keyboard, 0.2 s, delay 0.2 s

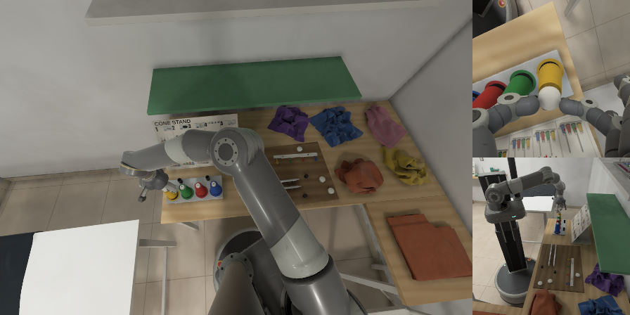R -340 837 251, 0 100 0, -95 0 32, 24, tips 0 -27 156, 30 96 176, 0 20 158, -30 95 176. Base. Head 59 64. Camera 978, 0 90 44, 100 0 0

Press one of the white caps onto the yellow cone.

> r13 x16
